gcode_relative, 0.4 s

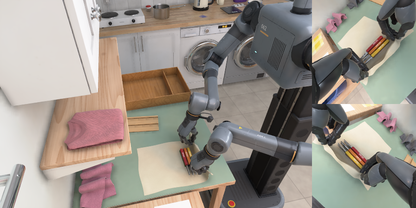R 433 52 873, -35 -1 -94, 91 22 -35, 0, tips 17 44 120, 24 58 124, 6 56 123, -14 42 56. L 425 209 874, -36 -1 -93, -92 18 35, 0, tips 17 -38 123, 24 -51 125, 6 -49 125, -14 -42 56. Base. Camera 681 720 1699, -9 -76 -64, -99 16 -5

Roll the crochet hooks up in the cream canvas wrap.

T1 G91 G1 X13.1 Y0.3 Z5.1 A0.4 B8.0 C0.0 S0.0
T2 G91 G1 X13.3 Y0.4 Z4.8 A-0.1 B7.8 C0.0 S0.5
